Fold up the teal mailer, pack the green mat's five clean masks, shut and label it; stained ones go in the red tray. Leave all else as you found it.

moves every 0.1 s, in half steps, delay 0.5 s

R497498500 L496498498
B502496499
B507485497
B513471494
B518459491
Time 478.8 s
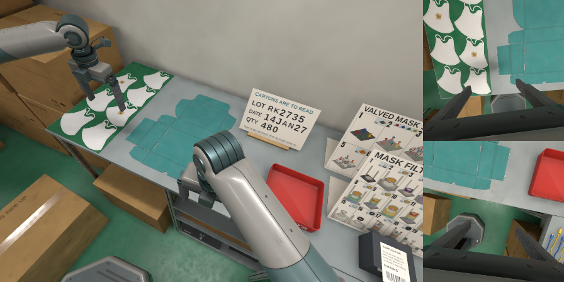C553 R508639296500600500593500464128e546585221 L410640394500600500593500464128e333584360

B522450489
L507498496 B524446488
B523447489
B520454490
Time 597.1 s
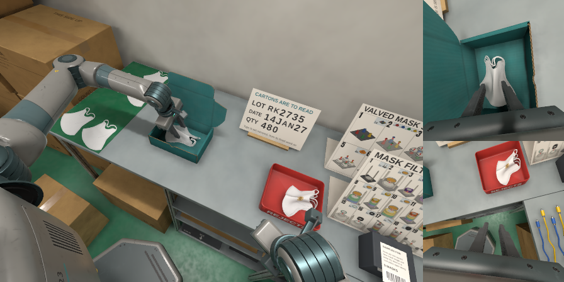C553 R546650275506597524569514429031e563589176 L478678395520596521462527411046e384615408

L354494530481458505504
L355498532476456509500
L359500531473456512504
L362500531472456510500
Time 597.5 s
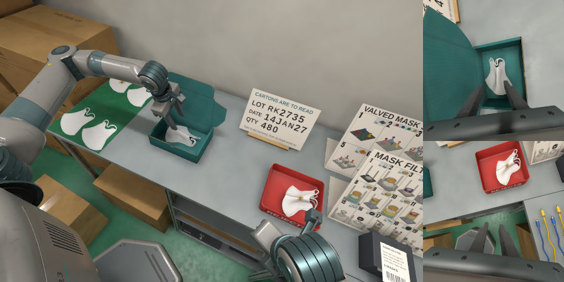C553 R546650275506597524569514429031e563589176 L476658393519596519464525410060e383607408

L358500532474456509504
L356500536480456504500
L355500542487454500504
L364500553499452498500
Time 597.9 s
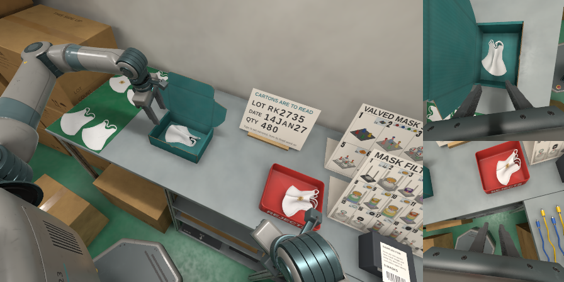C553 R546650275506597524569514429031e563589176 L455656398514598514483516403069e364605406

L376502564507452496503
L397504580519454495500
L416504590523456494500
L432506606522456495500
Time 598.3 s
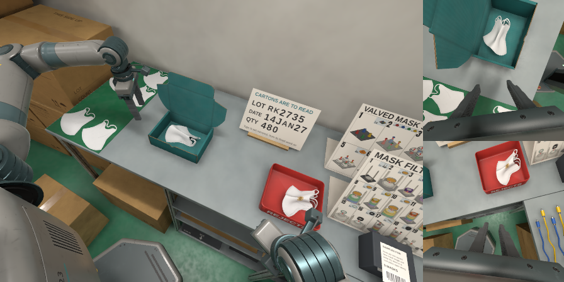C553 R546650275506597524569514429031e563589176 L430656404508600501509501400081e339605397

L442506618515456496500
L449506633505456496500
L454508639500456497500
L458508644497456497500
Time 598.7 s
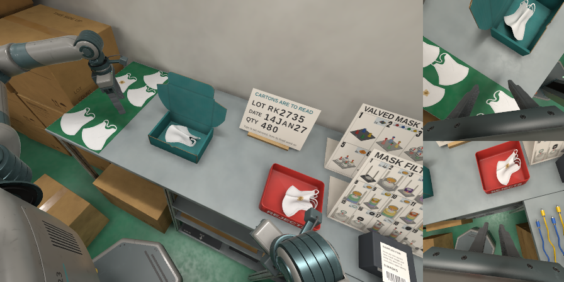C553 R546650275506597524569514429031e563589176 L413657412510599505531502405084e326605389

L461508644497454497500
L461508644495454497500
L461510644495454497500
Re500500500 L461510644495454497500e577502546
